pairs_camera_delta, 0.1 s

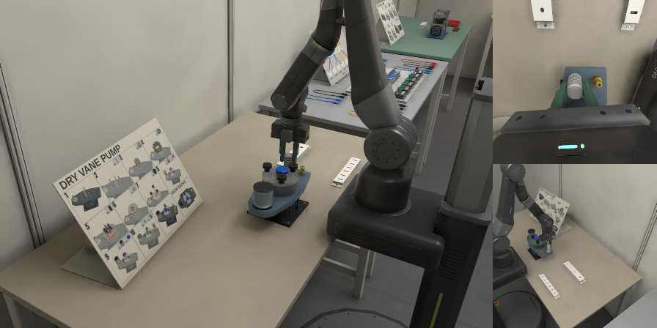R 134 -17 1440, -2 88 48, 91 21 -35, 28. Base. Camera 799, 1 -88 -48

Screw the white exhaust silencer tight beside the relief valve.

position x=+0 y=+0 z=+0 rotation rx=+0.0 ry=+0.7 rz=+0.3 grip=+13 | base forward=+0 left=+0 turn_left=+0.0
